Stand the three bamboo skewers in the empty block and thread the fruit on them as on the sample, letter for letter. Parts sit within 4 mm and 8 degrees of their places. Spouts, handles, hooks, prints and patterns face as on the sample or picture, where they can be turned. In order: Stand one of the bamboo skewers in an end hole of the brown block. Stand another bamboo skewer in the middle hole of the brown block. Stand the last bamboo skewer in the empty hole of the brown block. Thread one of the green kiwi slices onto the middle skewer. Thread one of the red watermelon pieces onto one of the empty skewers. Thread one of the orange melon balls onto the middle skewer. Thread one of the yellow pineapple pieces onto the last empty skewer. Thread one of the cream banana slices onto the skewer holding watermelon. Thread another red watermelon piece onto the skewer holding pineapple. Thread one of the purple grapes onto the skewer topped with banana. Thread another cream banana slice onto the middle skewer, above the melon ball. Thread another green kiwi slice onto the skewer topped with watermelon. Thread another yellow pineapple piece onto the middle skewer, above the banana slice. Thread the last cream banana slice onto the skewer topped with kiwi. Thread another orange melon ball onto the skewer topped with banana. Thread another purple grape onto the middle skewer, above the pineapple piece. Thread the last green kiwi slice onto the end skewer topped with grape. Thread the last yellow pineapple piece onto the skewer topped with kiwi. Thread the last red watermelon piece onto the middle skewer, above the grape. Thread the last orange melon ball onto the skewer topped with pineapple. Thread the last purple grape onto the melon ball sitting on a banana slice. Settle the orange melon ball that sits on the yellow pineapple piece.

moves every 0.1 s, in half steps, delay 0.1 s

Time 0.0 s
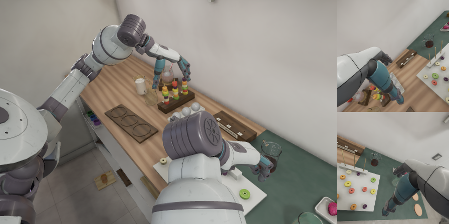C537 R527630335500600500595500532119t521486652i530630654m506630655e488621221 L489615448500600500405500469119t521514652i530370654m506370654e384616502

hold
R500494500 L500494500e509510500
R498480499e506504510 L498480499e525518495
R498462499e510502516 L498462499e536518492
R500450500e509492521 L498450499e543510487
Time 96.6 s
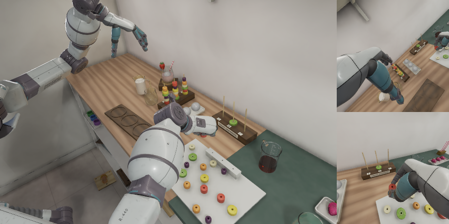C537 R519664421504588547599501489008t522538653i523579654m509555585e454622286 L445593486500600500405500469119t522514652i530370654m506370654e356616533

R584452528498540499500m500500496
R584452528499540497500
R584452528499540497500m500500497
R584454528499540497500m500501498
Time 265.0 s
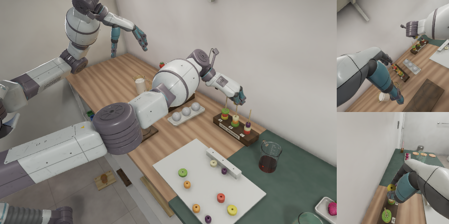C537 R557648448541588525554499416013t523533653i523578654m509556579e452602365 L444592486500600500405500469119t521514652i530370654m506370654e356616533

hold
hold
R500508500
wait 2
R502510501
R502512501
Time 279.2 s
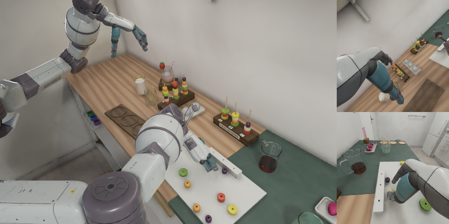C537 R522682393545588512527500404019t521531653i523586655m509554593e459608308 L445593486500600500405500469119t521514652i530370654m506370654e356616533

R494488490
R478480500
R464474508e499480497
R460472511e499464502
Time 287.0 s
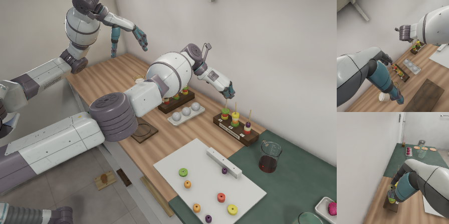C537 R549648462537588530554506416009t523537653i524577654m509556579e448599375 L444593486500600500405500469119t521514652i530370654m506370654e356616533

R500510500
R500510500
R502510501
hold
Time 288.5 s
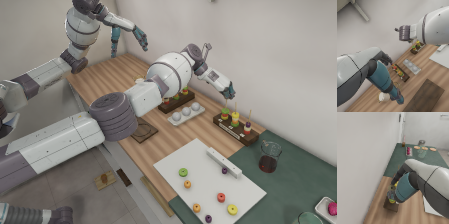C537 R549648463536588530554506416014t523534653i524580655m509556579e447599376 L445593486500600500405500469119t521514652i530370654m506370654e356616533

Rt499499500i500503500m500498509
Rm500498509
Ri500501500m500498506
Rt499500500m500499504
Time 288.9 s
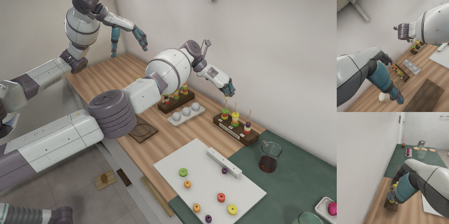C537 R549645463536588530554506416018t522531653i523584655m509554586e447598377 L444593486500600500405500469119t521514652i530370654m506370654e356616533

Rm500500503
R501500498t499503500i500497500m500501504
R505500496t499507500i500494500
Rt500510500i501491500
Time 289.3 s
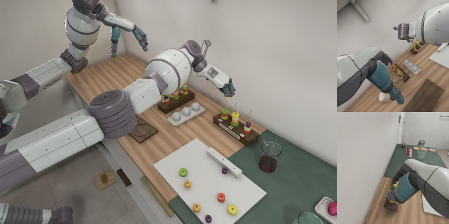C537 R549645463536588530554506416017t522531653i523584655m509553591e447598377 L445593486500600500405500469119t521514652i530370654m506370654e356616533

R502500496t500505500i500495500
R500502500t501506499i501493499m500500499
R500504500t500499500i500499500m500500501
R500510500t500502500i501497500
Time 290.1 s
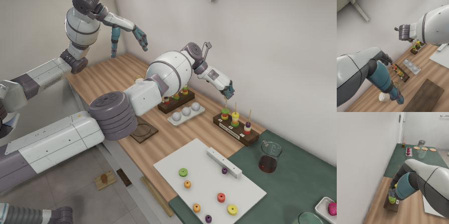C537 R549647463536588530554506416002t522541653i524573655m509554593e447599376 L445593486500600500405500469119t521514652i530370654m506370654e356616533

Rt501518495i503483494
Rt501517495i503484494m500500496
Rt501516495i502485494m500500496
R501506498t501511496i501490496m500500496
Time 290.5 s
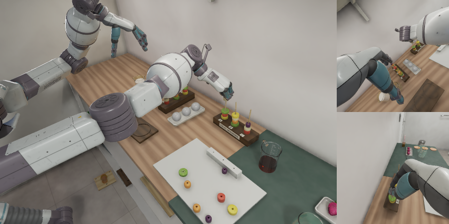C537 R549649463537588530554506416000t522545653i525569654m509554589e448600376 L445593486500600500405500469119t522514652i530370654m506370654e356616533

R500514500t501506498i501495498m500500496
R500528500t500504499i500497499m500500496
R497546501t500502500i500498500m500500496e505534496
R496560500m500501497e507550490
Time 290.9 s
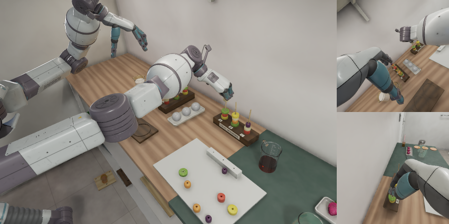C537 R549651463537588530554506416000t522545652i525569654m509554584e448601375 L444592485500600500405500469119t522514652i530370654m506370654e356616533

R495568502t500501500i500499500m500501500e505548494
R496564503t499500500i500501500m500500502
R496552503t499499500m500500504
R497538501m500499504
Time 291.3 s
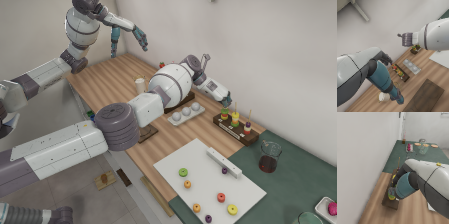C537 R548661463537588530554506416000t522545653i525569654m509555583e449609374 L445593485500600500405500469119t522514652i530370654m506370654e356616533

R500526500t499499500i500501500m500500504
R500520500t499500500i499501500m500500504
hold
Rt499502499i500499500
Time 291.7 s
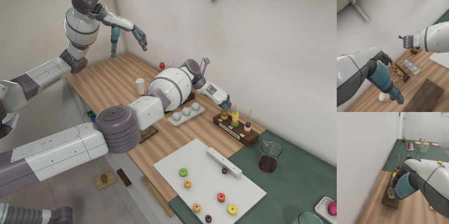C537 R548665463537588530554506416000t523544653i525569654m509554588e449611374 L444592485500600500405500469119t521514652i530370654m506370654e356616533

Rt499504499i500498500m500500499
R499516502t499502499i500499500
R501508503t499497500i499506501m500500501
R501502503t499490501i498513501m500500504
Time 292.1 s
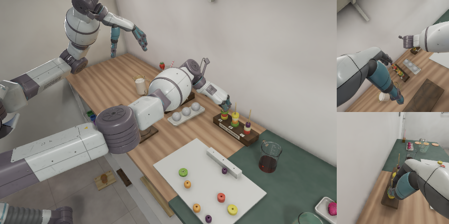C537 R548665462537588530554506416000t523544653i525569654m509554588e449611374 L444592485500600500405500469119t521514652i530370654m506370654e356616533

R501498503t499487501i498516501m499500505
R500486500i498515500
R500470500i499508500m500500501
R499444497i500502500
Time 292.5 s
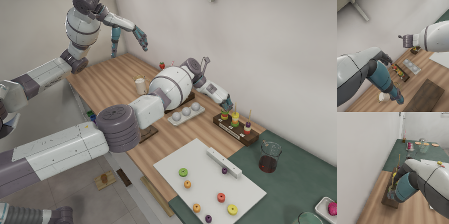C537 R548662463536588530554506416018t521532654i523586655m508554593e449609374 L445593486500600500405500469119t522514652i530370654m506370654e356616533

R498418499i500499500
R491412486
R475434462
R458472433498500499500
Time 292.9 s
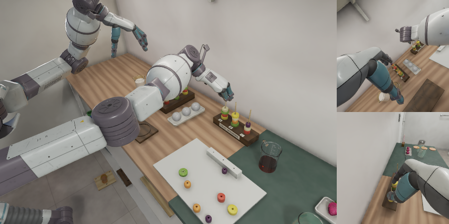C537 R546647461537588530554506416018t521531654i523585655m509554593e449602373 L444593486500600500405500469119t521514652i530370654m506370654e356616533

R450504415
R445528410
R443536411497500501500
R440536412
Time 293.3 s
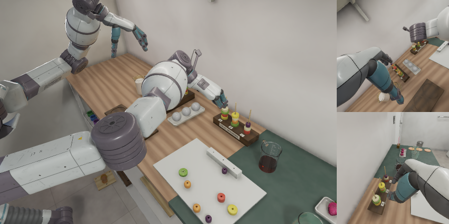C537 R536648445538588530554505416018t521531654i523585655m509554593e457599349 L445593485500600500405500469119t521514652i530370654m506370654e356616533

R440534412
R441534410498500504500
R442536409496500503500
R442536409
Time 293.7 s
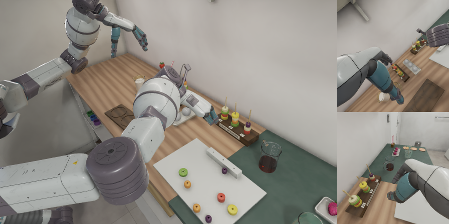C537 R524654427538588529554504416018t521531654i523585655m509554593e460601327 L445593486500600500405500469119t521514652i530370654m506370654e356616533

R441536410497500501500
R440536412
R441536410497500501500
R442534409
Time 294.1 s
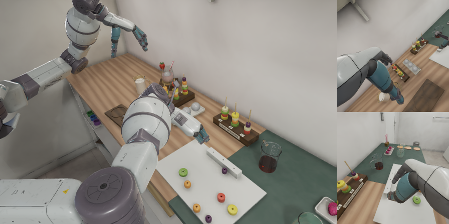C537 R512661409539588528555502416018t521531654i523585655m509554593e459603307 L445593486500600500405500469119t521514652i530370654m506370654e356616533

R443534411496500503500
R441536410496500503500
R441536410497500501500
R443536411
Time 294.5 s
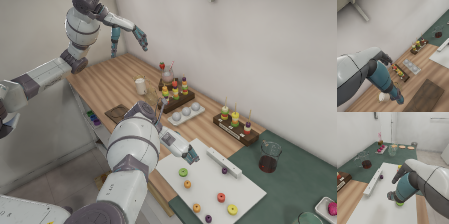C537 R500667390539588527555501416018t521531654i523585655m509554593e455606289 L445593486500600500405500469119t521514652i530370654m506370654e356616533

R444534414497500501500
R450530424
R462522444497500501500
R476514467
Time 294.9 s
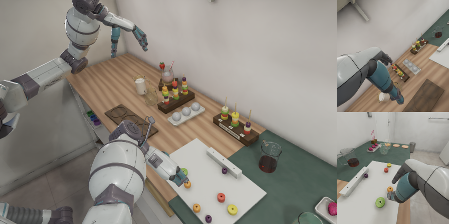C537 R489673374539588526555500417018t521531654i523585655m509554593e449610273 L445593485500600500405500469119t522514652i530370654m506370654e356616533

R491506486
R499502497
hold
hold
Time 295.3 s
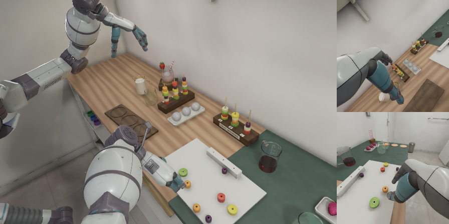C537 R487675371539588525555500417018t521531654i523585655m509554593e447611269 L445593486500600500405500469119t521514652i530370654m506370654e356616533

R512508504
R525516509e506498514
R535524511
R536526512500502500500
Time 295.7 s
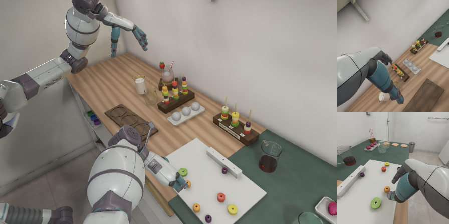C537 R490677372539588525555499416018t521531654i523585655m509554593e448611270 L444592486500600500405500469119t522514652i530370654m506370654e356616533

R525532509
R513532505500500500500
R504530502
R500524500
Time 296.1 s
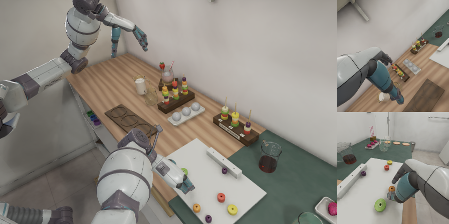C537 R495683374539589525555500416018t521531654i523585655m509554593e449613273 L445593486500600500405500469119t521514652i530370654m506370654e356616533

R500514500
R500506500
hold
hold
Rt500500499
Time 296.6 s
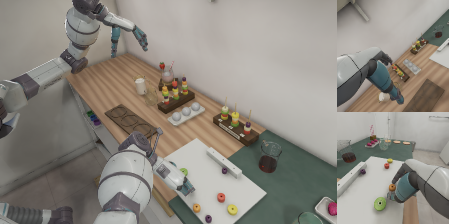C537 R495685374539589525555500416018t522531653i523585655m509554593e449615273 L445593486500600500405500469119t521514652i530370654m506370654e356616533

hold
R501502498
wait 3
Rt499502500i500497500
Rt499503500i500496500
Ri500496500
Rt500503500i501496500
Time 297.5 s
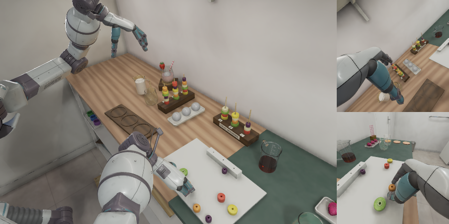C537 R495686374539589525555500416016t522532653i523583655m509554593e449615273 L445593486500600500405500469119t521514652i530370654m506370654e356616533

Rt500503500i501495500
hold
Rt500499500i499500500
Rt501508498i501492497m500500498
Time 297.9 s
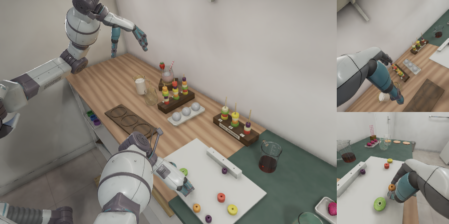C537 R495686374539589525555500416012t522534653i524579655m509554593e449615273 L445593486500600500405500469119t522514652i530370654m506370654e356616533

Rt501517495i502483494m500499496
Rt501514497i502486496
Rt500510498i501492498m500500496
Rm500500496
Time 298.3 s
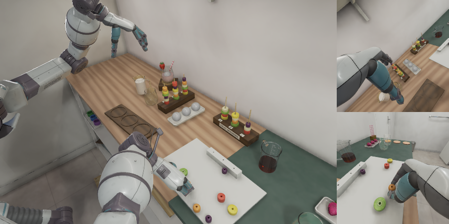C537 R495686374539589525555500416009t522536652i524577654m509554589e449615273 L445593486500600500405500469119t521514652i530370654m506370654e356616533

Ri501491498m500500496
Rm500500496
R501488503
R505468507m500500496
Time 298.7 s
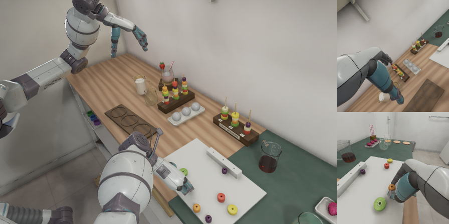C537 R495686374539589525555500416010t522536653i523578655m509554585e449615273 L445593486500600500405500469119t522514652i530370654m506370654e356616533

R516448526
R532442555t501509498m500500497
R548444581m500501498
R556454595e532474594
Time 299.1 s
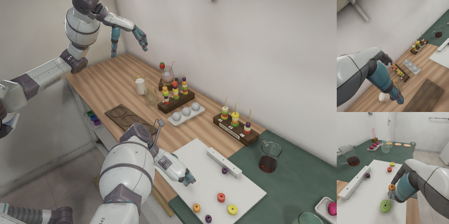C537 R498677379539588525555500416010t521536653i523578655m509554581e451611278 L444592485500600500405500469119t522514652i530370654m506370654e356616533

R557456598t502512497i502488496m500502498e529474599
R558456596t502515496i502485495
R556460595t502517495i503483494
R556458595t502520494i503481494
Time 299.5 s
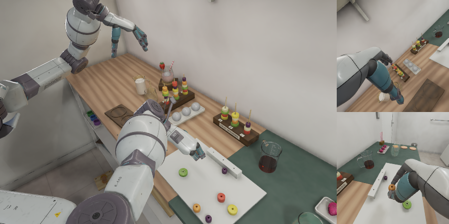C537 R510668398539589524554499416010t522536653i524577654m509556579e457606297 L445593486500600500405500469119t522514652i530370654m506370654e356616533

R556458595t502522493i503479493
R558458596t503523493i504478492
R558458596
R558458596
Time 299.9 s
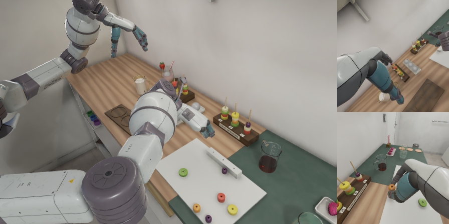C537 R522659418538589524554500416010t522536652i524577654m509556578e460603317 L445593486500600500405500469119t522514652i530370654m506370654e356616533

R558458596501500498500
R556460595
R556460595
R557460593
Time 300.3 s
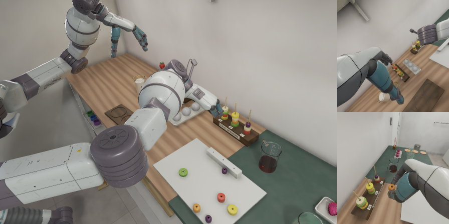C537 R533651438538589524554500416010t522536652i524577654m509556578e459600340 L445593486500600500405500469119t522514652i530370654m506370654e356616533

R549464582
R536474560
R523484534
R511492513
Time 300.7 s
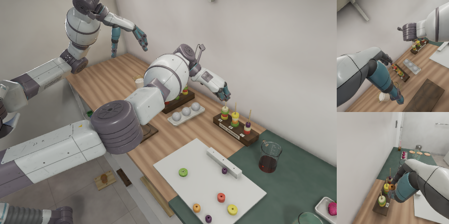C537 R543644455538589524554500416010t522536653i524577654m509556578e453598363 L445593486500600500405500469119t521514652i530370654m506370654e356616533

Rt502520494i502481493
Rt501513496i501487496
Rt501509498i501492498
R504502509
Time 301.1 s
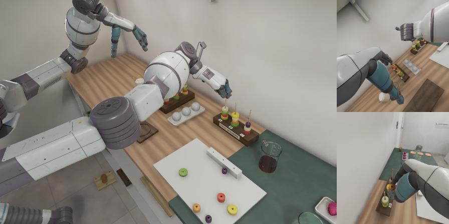C537 R544643456539589525554500416010t522536653i524577654m509556578e452598366 L445593485500600500405500469119t522514652i530370654m506370654e356616533

R517506524501500498500
R520508531
R517510527t502511497i502490497
R510510515t502514496i502487496
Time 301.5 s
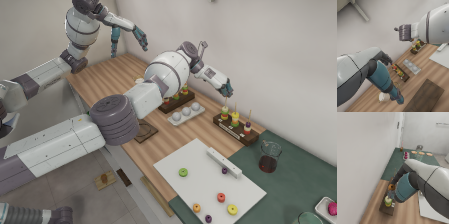C537 R547644461539589525554500416011t522536653i524578654m509556578e448599375 L445593486500600500405500469119t521514652i530370654m506370654e356616533

R504512505t501510498i501491498
R503512499
R500514500
R500514500
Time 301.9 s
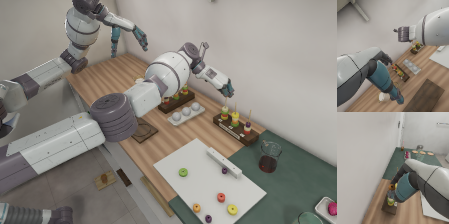C537 R548646462539589525554499416011t522536653i523578655m509556578e447601376 L445593486500600500405500469119t522514652i530370654m506370654e356616533

R500514500
R500514500t501512497i502488496
Rt501514496i502486495
Rt501517495i503484494
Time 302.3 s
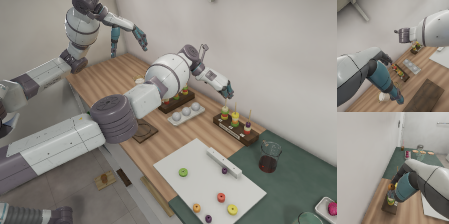C537 R548648462540588525554499416010t522536653i524577654m509556578e448602376 L444593486500600500405500469119t521514652i530370654m506370654e356616533

Rt501519494i503482494
Rt501522493i503480493
R500506500t501523493i503479493
R500508500
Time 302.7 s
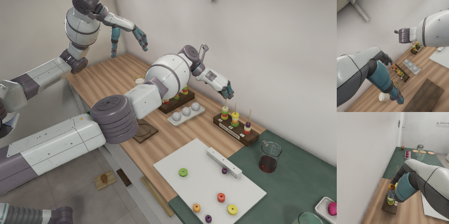C537 R548648462540588525554499416009t522537652i524577654m509556578e448602376 L444593486500600500405500469119t522514652i530370654m506370654e356616533

hold
R503510499
R503512499
hold
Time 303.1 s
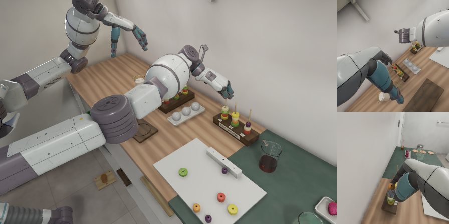C537 R548649462540588525554499416009t522537653i524577654m509556578e448602376 L444592486500600500405500469119t521514652i530370654m506370654e356616533

R500512500
hold
hold
hold
R503510499
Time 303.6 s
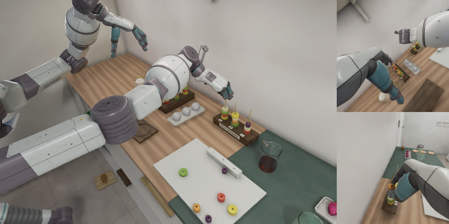C537 R548649462540588525554499416009t522537653i524577654m509556578e448602375 L444592486500600500405500469119t522514652i530370654m506370654e356616533

R503512499
hold
R500512500
hold
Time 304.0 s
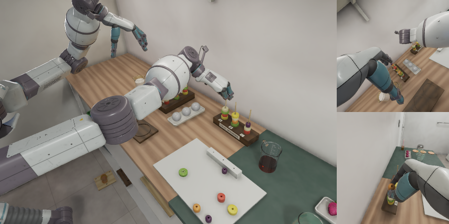C537 R548650462540588525554499416009t523537653i524577654m509556578e448603376 L444592486500600500405500469119t522514652i530370654m506370654e356616533

R503512499
hold
hold
R500506500t500517495i503483495
R502502501t500506499i501494499
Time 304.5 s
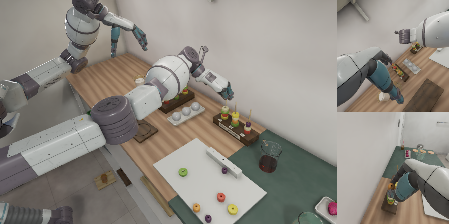C537 R548650462540588525554499416009t522537653i524577654m509556578e448603375 L444592486500600500405500469119t522514652i530370654m506370654e356616533

R503498499t500499500i500501500
R501496498
Rt500499500
R500494500i500500499
